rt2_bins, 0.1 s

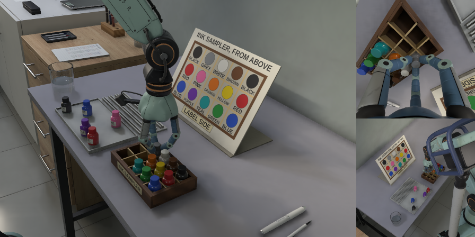R 520 48 806, -1 -1 -100, 70 71 -1, 17, tips 0 -17 146, 15 9 146, -14 8 146. Base. Camera 479 -731 1343, 10 86 -51, 100 -9 4

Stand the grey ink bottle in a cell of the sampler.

0 128 128 132 128 128 128 209 128 125 128 130 129 128 126 129 128 128 128 128
